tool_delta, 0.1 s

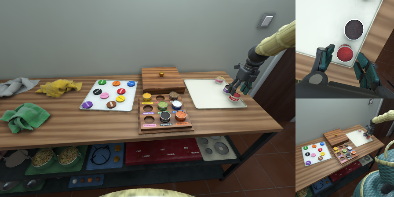R 540 482 619, 0 100 0, 100 0 7, 67. Base. Head 1 41. Camera 1382, 0 66 75, 100 0 0

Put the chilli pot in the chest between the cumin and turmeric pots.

R500500504500500500500
